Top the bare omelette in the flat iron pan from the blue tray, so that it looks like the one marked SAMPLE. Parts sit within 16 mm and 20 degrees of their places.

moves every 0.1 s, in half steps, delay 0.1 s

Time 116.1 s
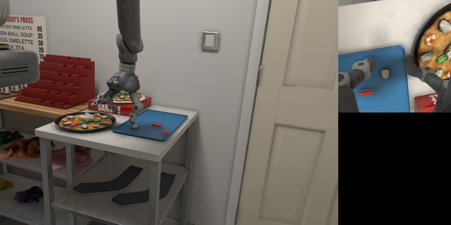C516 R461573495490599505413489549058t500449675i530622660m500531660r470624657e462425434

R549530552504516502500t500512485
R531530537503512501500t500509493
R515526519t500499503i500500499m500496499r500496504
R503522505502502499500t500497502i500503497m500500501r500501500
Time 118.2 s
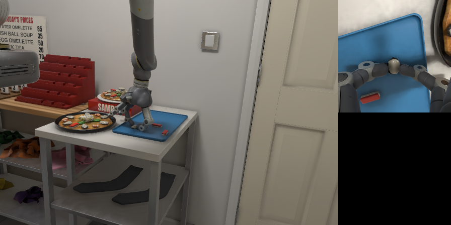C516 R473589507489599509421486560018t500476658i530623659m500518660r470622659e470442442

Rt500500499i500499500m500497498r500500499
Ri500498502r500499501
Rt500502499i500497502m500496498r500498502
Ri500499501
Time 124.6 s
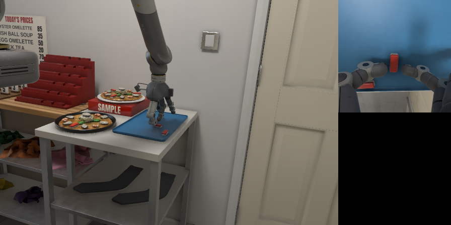C516 R495586516502600505533495594023t500476658i530621661m500522660r470625657e460440460

R500504500t500503500m500495500
Rt500503500m500495500
Rt500504500m500495500
Rt500504500m500495500
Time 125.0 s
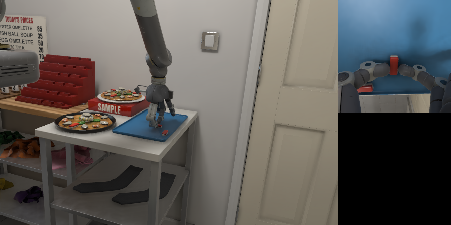C516 R495588516502600505534495594014t500479658i530621661m500516660r470625657e461441461

Rt500504500m500495500
Rt500501500m500498500
Rt500501499i500503497m500497498r500498502
R500502500i500501499r500494505
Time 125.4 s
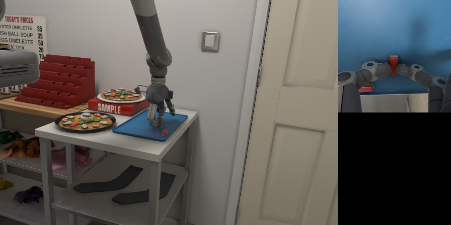C516 R495587516502600505534495594009t500481659i530621661m500513661r470625657e461441461

Rt500502498i500499500m500496497
Ri500499500m500496498r500495504
Rr500495504
R499496498i500502498r500494504
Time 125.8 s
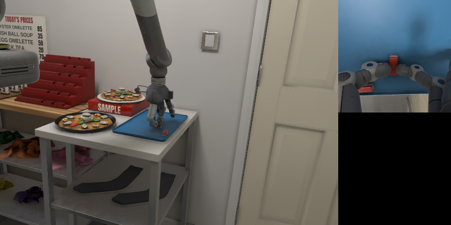C516 R495588516502600505534495594009t500481658i530616664m500513660r470619662e461441461

R496490498
R486482493500494500500
R473478484498488501500
R452478474498484501500
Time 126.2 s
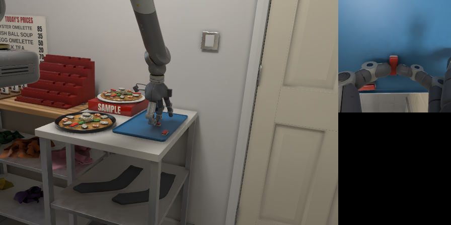C516 R493585515502600505531495595009t500481658i530613667m500513660r470613666e460439460

R433478468498478501500
R417482469497476499500
R407486475496476501500
R403490487497476502500
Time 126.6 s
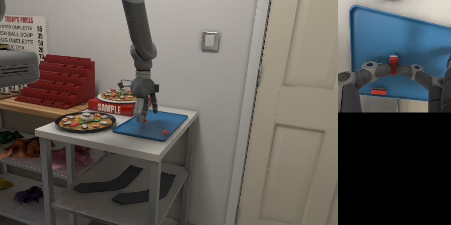C516 R480581509501600504517496598009t500481658i530613667m500513660r470613666e454429457

R405494501497476502500
R406498517496478501500
R406502529496478501500
R416506536498476501500
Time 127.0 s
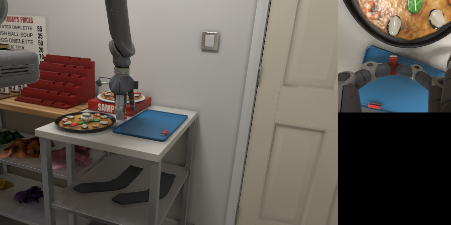C516 R456579510500600502496498600009t500481658i530613667m500513660r470613666e445424462

R429510537498478501500
R449516531498482501500
R466518525498486501500
R484516513498492501500
